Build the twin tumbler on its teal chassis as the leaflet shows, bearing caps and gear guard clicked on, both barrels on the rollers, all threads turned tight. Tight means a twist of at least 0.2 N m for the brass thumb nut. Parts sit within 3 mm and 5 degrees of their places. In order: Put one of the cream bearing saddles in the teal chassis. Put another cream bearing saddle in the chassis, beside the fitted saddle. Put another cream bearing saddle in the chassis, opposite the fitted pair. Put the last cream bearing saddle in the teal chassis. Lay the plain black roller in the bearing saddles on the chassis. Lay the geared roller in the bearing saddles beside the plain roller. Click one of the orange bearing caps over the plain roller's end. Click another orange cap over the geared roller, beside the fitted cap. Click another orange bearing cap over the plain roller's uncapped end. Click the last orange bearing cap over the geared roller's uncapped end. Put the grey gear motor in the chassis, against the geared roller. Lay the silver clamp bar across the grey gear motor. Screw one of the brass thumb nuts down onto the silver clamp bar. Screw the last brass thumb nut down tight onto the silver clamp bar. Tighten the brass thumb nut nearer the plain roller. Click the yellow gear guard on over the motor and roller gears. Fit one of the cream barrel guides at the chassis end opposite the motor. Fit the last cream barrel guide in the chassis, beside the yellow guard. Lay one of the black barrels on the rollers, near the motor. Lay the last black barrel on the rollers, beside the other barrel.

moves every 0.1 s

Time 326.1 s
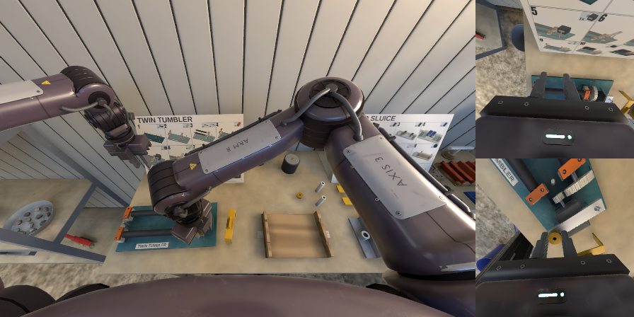C550 R469634288500600500554500584025e535538306 L414614337500600500600500503031e382529273 E500550

R501500499500557500500e496497498
R502500499500556500500e498498499
R502500499500556500500e498499499
R502500499500557500500e499502500
R502500499500557500500e497502499
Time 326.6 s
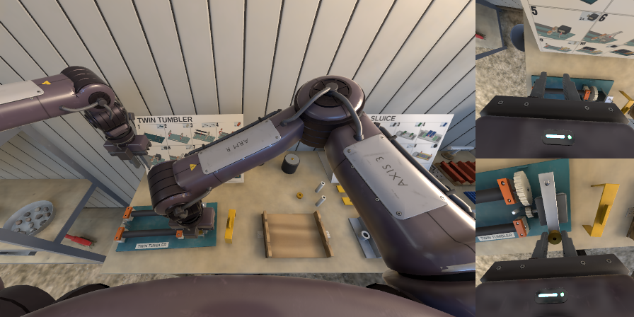C550 R469634288500600500599500490025e535538306 L414615337500600500600500503031e382529273 E500550

R502500499500556500500e499502500
R501500499500557500500e498498499
R501500499500557500500e497501499
R501500499500556500500e499502500
R502500499500556500500e499502500
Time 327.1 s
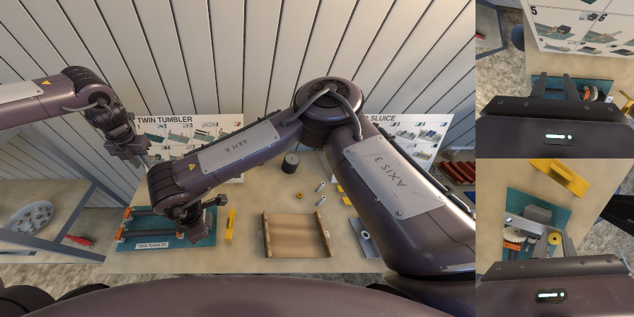C550 R469634288500600500537500407025e535538306 L414614337500600500600500503031e382529273 E500550

R502500499500557500500e498498499
R502500499500557500500
R501500499500556500500e500506501
R502500499500552500500e498500499
R501500499500533500500
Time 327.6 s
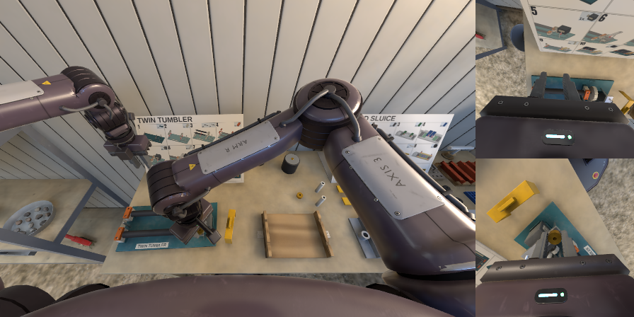C550 R469634288500600500436500423025e535538306 L414615337500600500600500503031e382529273 E500550

hold
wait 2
R502500499500500500510
R502500499500500500507
hold
hold
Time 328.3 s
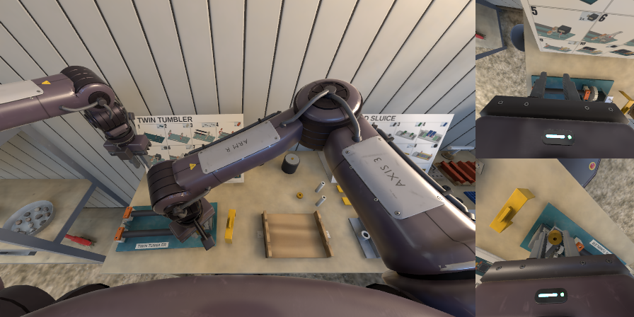C550 R469634288501600500429500430032e535539306 L414614337500600500600500503031e382529273 E500550

hold
hold
R500499499500487500500
R500499499500464500500e495488496
R501499499500448500500
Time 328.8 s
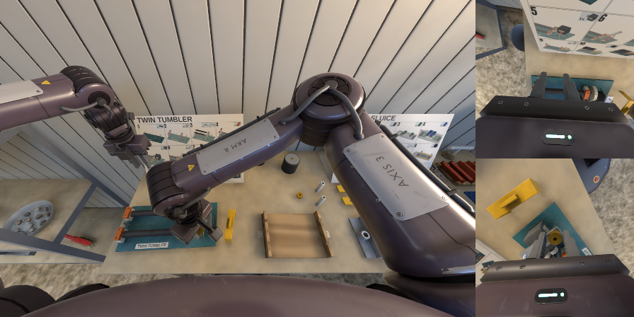C550 R469634288501600500459500409032e534536305 L414614337500600500600500503031e382529273 E500550

R501499499500444500500
R501499499500444500500e493482493
R501499499500443500500
R501500499500443500500
R501500499500443500500e493482491
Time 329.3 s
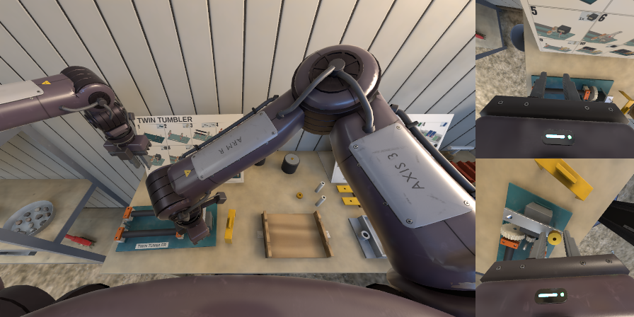C550 R469635288501600500563500422032e531527302 L414615337500600500600500503031e382529273 E500550

R501499499500443501500
R501499499500444500500e495489493
R501499499500444500500e498495497
R501499499500444500500e500500500
R501499499500443500500e500500500
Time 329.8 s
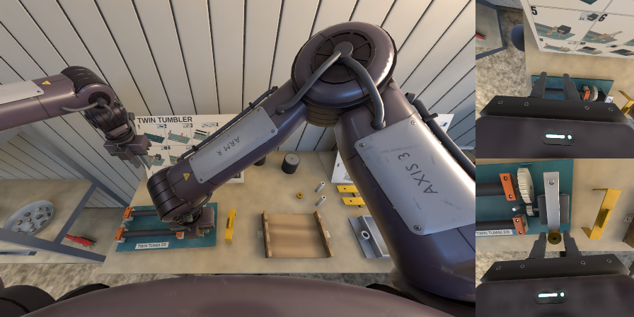C550 R469635288500600500598500520032e529521299 L414615337500600500600500503031e382529273 E500550

R501499499500443500500e499499499
R501499499500443500500e501501501
R501500499500444500500e501504502
R501500499500444500500e499499499
R501499499500443500500e499499499
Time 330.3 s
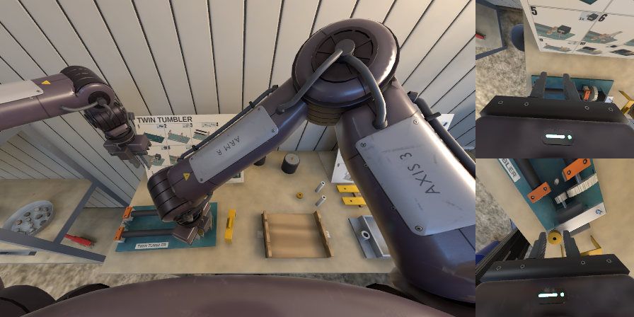C550 R469634288500600500527500596032e529521298 L414614337500600500600500503031e382529273 E500550

R501499499500443500500e500501501
R501500499499444500500e500501501
R501500499499444500500e500502501
R501499499500443500500e499500499
R501499499500443500500e498498498
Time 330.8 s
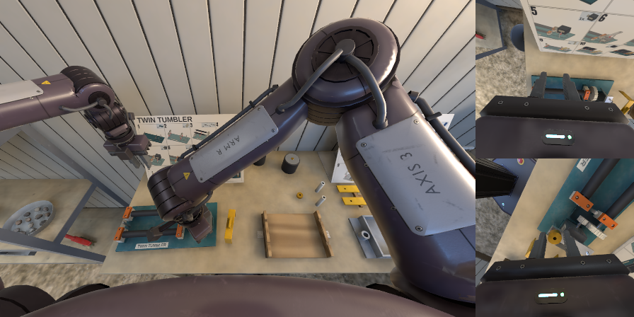C550 R469634288500600500426500568032e529520298 L414614337500600500600500503031e382529273 E500550

R501499499500443500500e499501500
R501499499500444500500e498499499
R501500499500444500500e498499499
R501500499500456500500
R501499499500480500500
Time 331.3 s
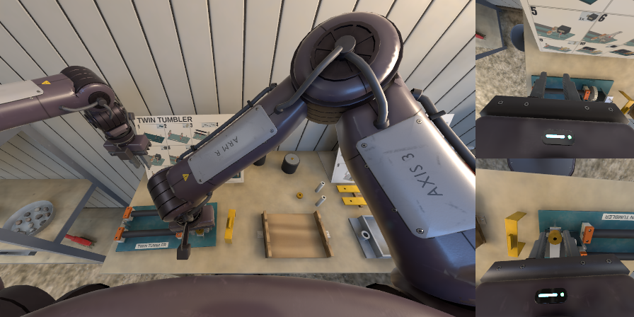C550 R469634288501600500402501481032e528519297 L414614337500600500600500503031e382529273 E500550

hold
R501500498500500500500
hold
R501499499500500500468
hold
hold
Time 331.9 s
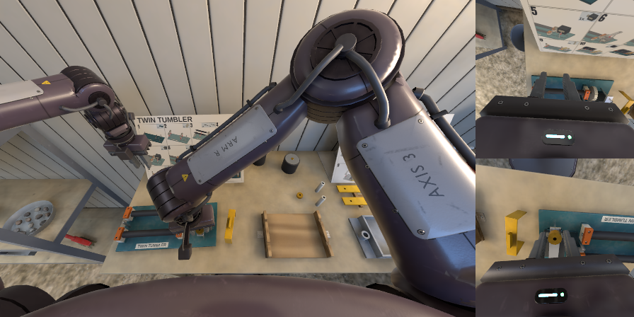C550 R469634288501600500402501480032e528519297 L414614337500600500600500503031e382529273 E500550

hold
R501500499
hold
hold
hold
R501500499500513500500
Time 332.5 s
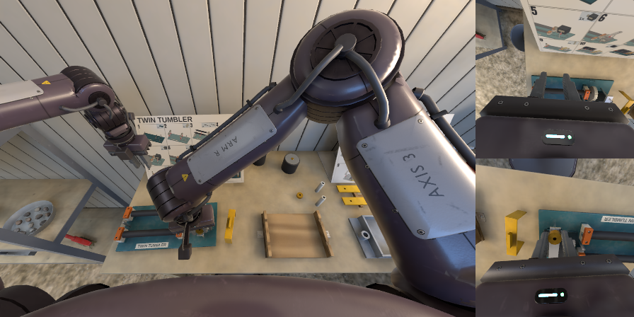C550 R469634288501600500402501483025e528519297 L414614337500600500600500503031e382529273 E500550

R501500499500536500500
R501500499500552500500
R501500499500556500500
R501500499500556500500
R502500499501557500500
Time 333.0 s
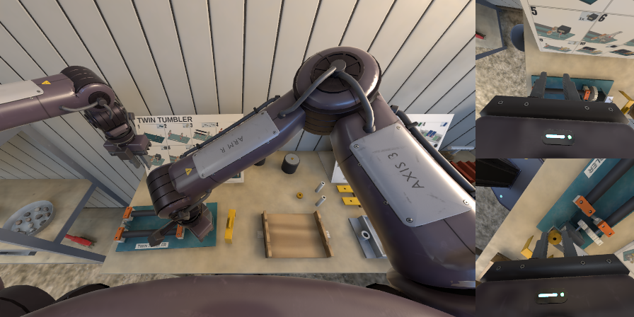C550 R469634288500600500432501573025e532527302 L414614337500600500600500503031e382529273 E500550

R502500499501557500500
R502500499500556500500
R502500499500556500500
R502500499501557500500
R502500499501556500500e501507502
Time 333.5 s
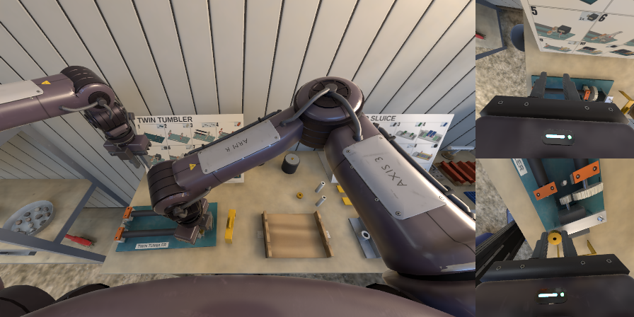C550 R469634288500600500524500597025e535538306 L414614337500600500600500503031e382529273 E500550

R502500499500556500500e501503501
R502500499500556500500e500500500
R502500499501556500500e500499500
R502500499501557500500e498498499
R502500499500557500500e499502500
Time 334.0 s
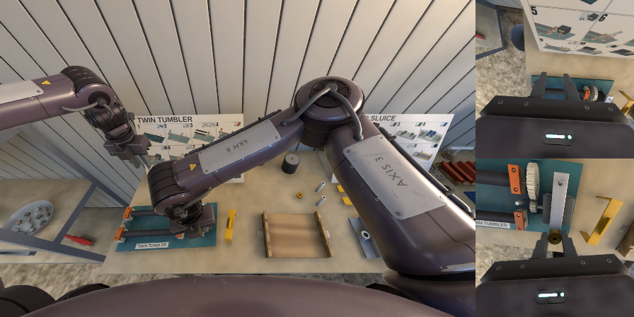C550 R469634288500600500599500514025e535538306 L414614337500600500600500503031e382529273 E500550

R502500499500556500500e497501499
R501500499500556500500e498497499
R501500499500557500500e498499499
R501500499500557500500e499502500
R501500499500557500500e499501500
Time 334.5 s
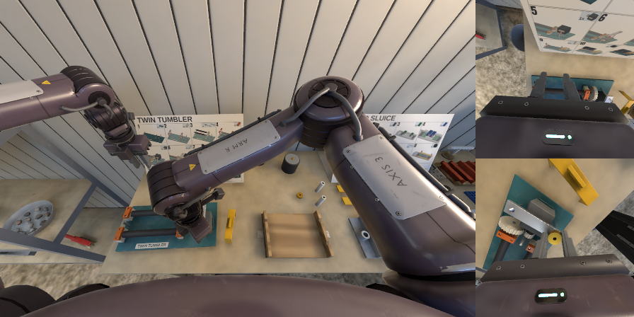C550 R469634288500600500558500418025e535538306 L414614337500600500600500503031e382529273 E500550

R501500499500556500500e499501500
R501500499500556500500e499501500
R501500499500557500500e498498499
R501500499500557500500e499502500
R501500499500556500500
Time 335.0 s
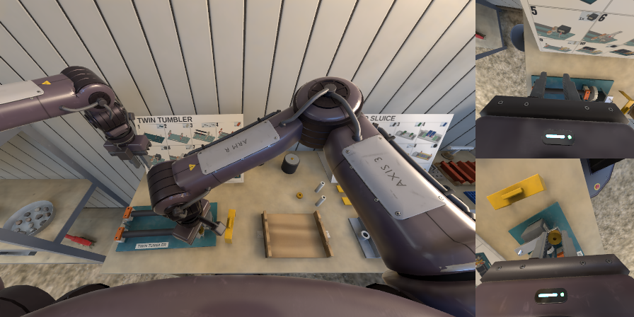C550 R469635288500600500454500411025e535538306 L414615337500600500600500503031e382529273 E500550

R501500499500543500500
R501500499500520500500
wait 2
R501500499500500500510
R501500499500500500507
hold
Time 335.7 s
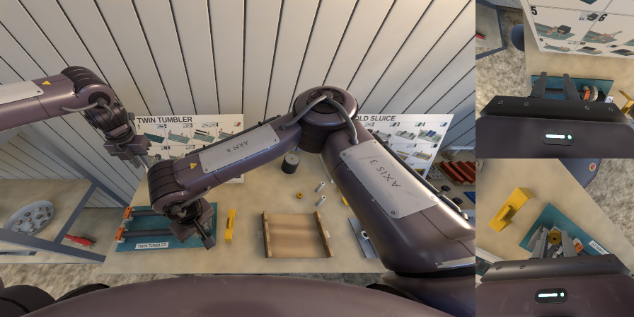C550 R469635288500600500431500428025e535542307 L414615337500600500600500503031e382529273 E500550

hold
hold
hold
R501499499500496500500
R501499499500476500500e496489497
